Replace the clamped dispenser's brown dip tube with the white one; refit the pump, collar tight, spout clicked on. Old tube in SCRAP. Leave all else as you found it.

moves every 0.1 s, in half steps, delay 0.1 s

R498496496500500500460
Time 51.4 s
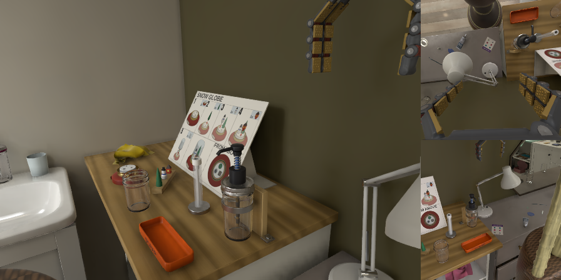C516 R562504360501600500455500590132e476408305

R492500502500502500460
R481502507500504500460
R458510521500508500500
R432516535500512500460
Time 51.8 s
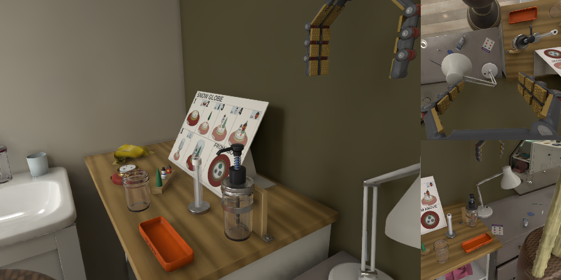C516 R558505362501600500458500591121e474408305

R409524548500516500460
R396530554502518501460
R394532557502518501460
R394534557502520501466
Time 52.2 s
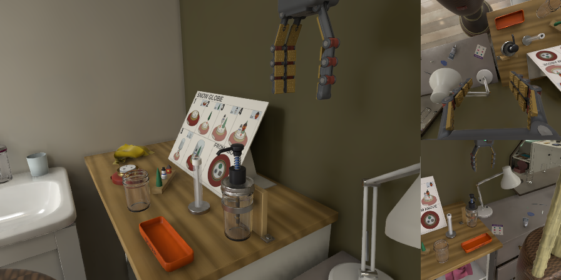C516 R542510372501600500468500595089e468407306

R398542555501520503500
R405554551501522503500
R425560539501520503500
R450560525502516501500
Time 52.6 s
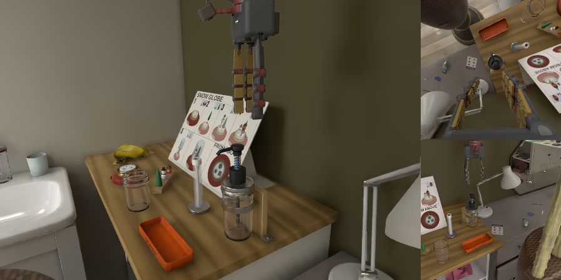C516 R522520383500600499482501598060e462407308

R476546511502510501500
R490530501502506501500
R497512498
R498502496
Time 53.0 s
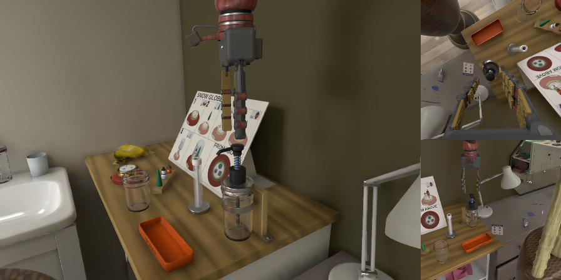C516 R517529386500600499488501599060e463409312

hold
hold
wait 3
R499494494
hold
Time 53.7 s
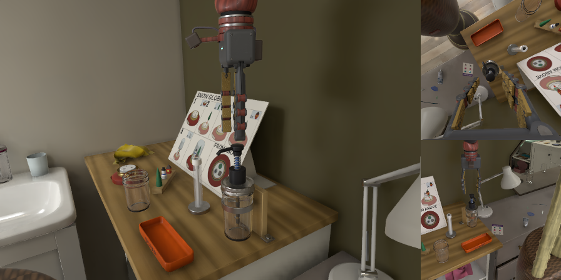C516 R517529386500600500488500599060e463409312

R499494494
hold
hold
R500512496500502500488
R502534497
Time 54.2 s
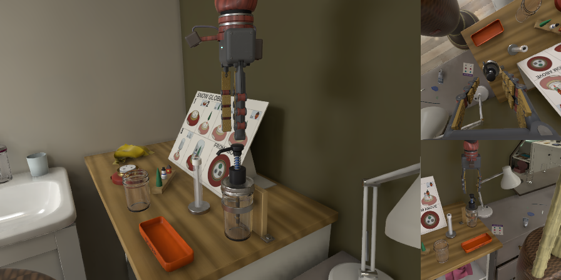C516 R517529386500600500488500599060e463409312

R503568495500500500500
R504590498
R501592498
R498574499
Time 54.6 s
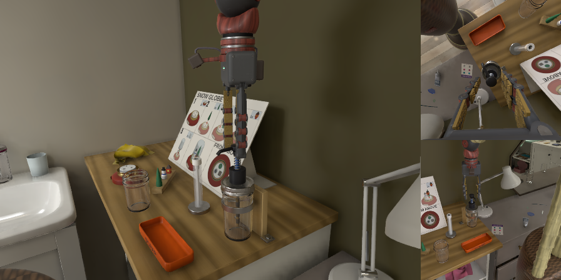C516 R518541386499600499488501599050e466412317

R498546496
R497528493
R498510496
hold
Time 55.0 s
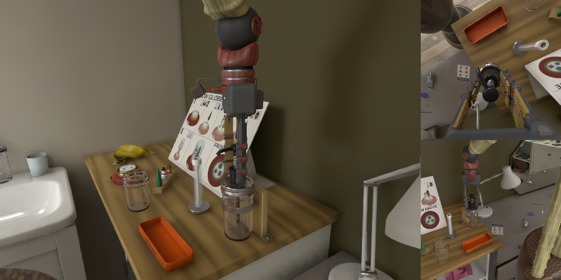C516 R518553386500600500488500599048e470416322

hold
R499496497500500500460
R499496497500500500460
R499496497500500500460
hold
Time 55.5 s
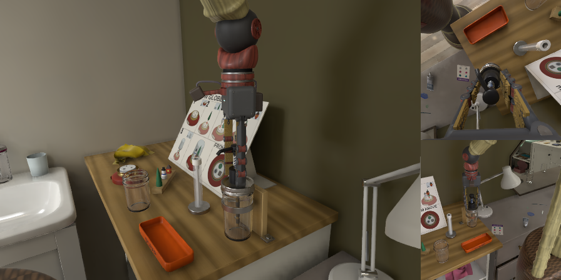C516 R518553386500600500488500599047e470416322

R499498497500500500460
R499498497503500499461
hold
R499496497500500500500
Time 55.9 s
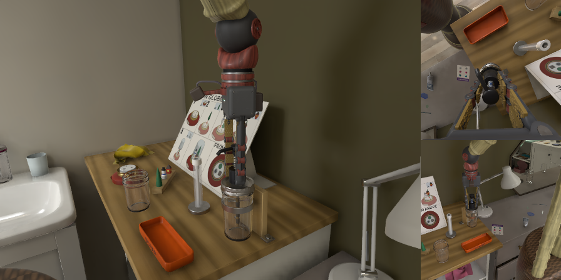C516 R518553386500600500488500599034e470416321

hold
hold
hold
hold
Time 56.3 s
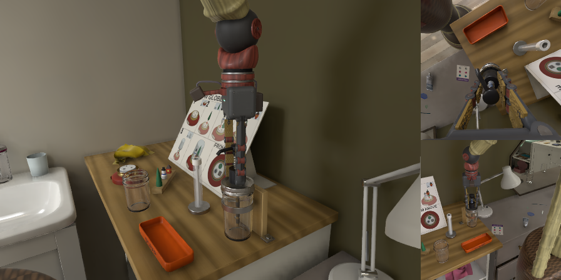C516 R518553386500600500488500599033e470416322

R499496497500478500500
R499496497500450500500
R499496497500416500500
R499496497502394501500
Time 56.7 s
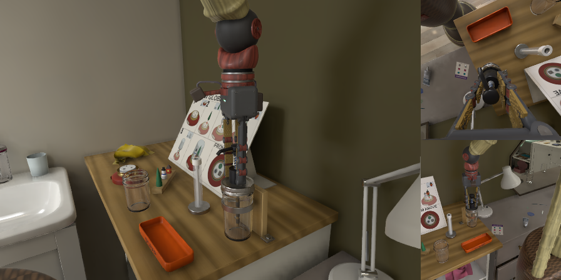C516 R518553386500600500474500596033e470416322

R499496497502382501500
R499496497502380501500
R499496497502380501500
R499496497502378501500
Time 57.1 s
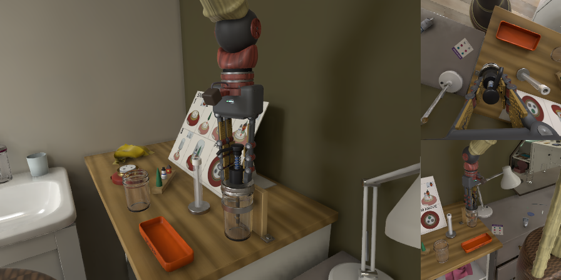C516 R518553386500600500414500551033e470416322

R499496497502378501500
R499496497501378503500
R499496497501378503500
R499496497501378503500
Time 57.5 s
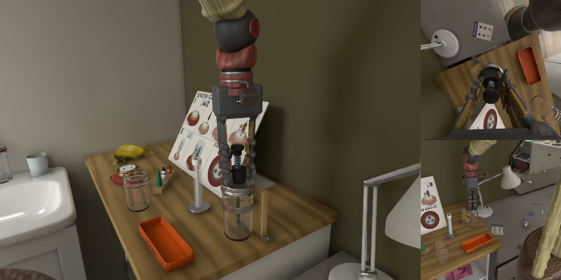C516 R518553386501600500408501461033e470416321

R500496496501380503500
R500496496501380503500
R500496496500378504500
R500496496500378504500
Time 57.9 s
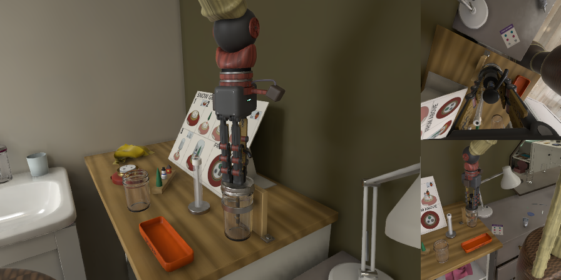C516 R518553386501600501458501409033e469416321

R500496496499378502500
R500496496499382502500
R500496496499402502500
R500496496500428500512
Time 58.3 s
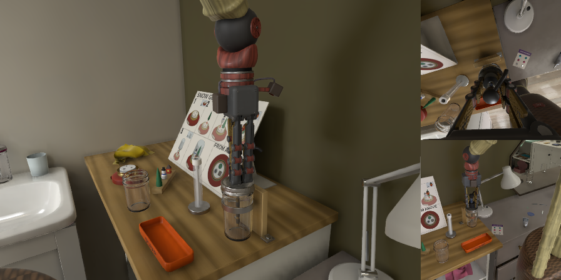C516 R518553386500600501547500412033e470416321

R500496496500460500500
hold
hold
hold
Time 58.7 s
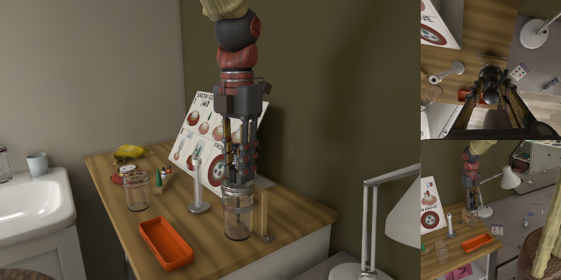C516 R518553386500600500567500426035e470416321

hold
R498498499500504500500
R498498499500526500500
R499496497500556500500
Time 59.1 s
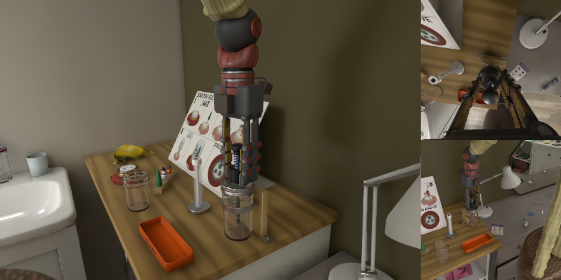C516 R518553386500600500566500425045e470416321

R499496497500588500500
R499496497500608500500
R499498497498618499500
R499496497498620499500
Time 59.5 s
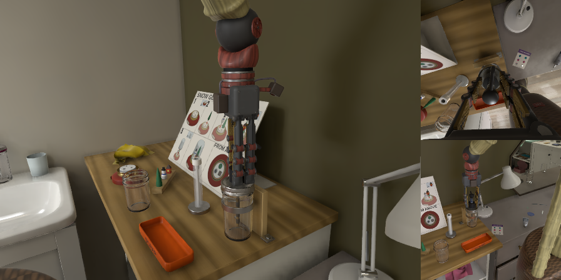C516 R518553386500600500509500400045e470416321

R499496497500622500500
R498496499500622500500
R498496496500622500500
R499496497498620499500
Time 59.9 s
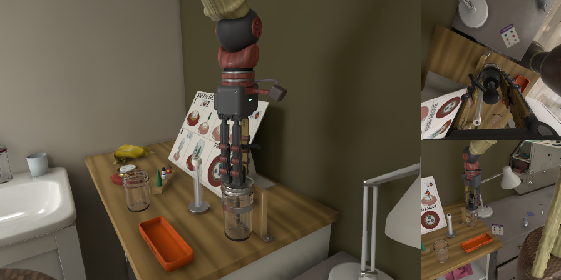C516 R518553386500600500440500420045e470416321

R499496497498620499500
R499498497500620500500
R499498497500622500500
R498496496500622500500
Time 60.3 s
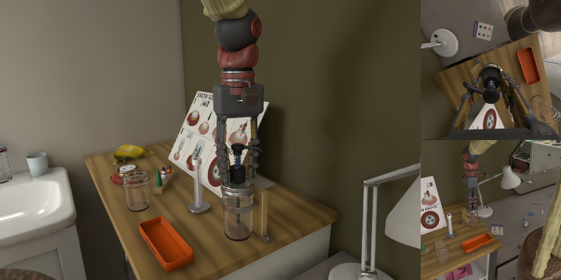C516 R518553386500600500400500500045e470416321

R499496497498622499500
R498496499498620499500
R498496499500620500500
R499496497500622500500
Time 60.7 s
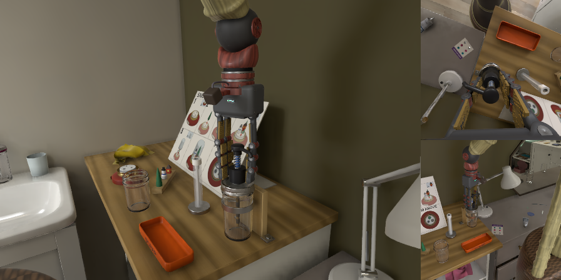C516 R518553386500600500426500567045e470416322

R500496496500622500500
R499498497498622499500
R498496499498620499500
R497498498500620500500
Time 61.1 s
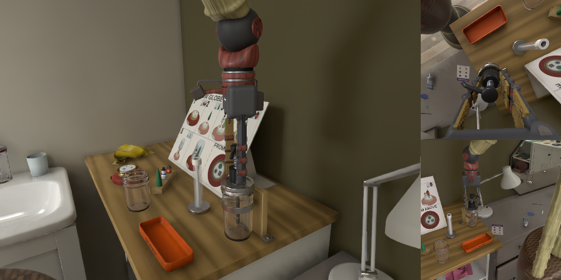C516 R518553386500600500500500600045e470416322

R499496497501622498500
R499496494500622500500
R499496497498622499500
R498496499500620500500
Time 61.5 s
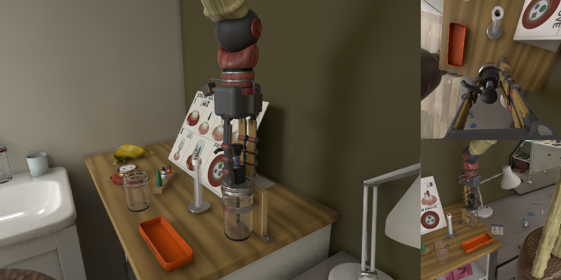C516 R518553386499600500581500559045e470416321

R498498499498620499500
R499496497500618500500
R499496497500602500500
R499496497501580498500
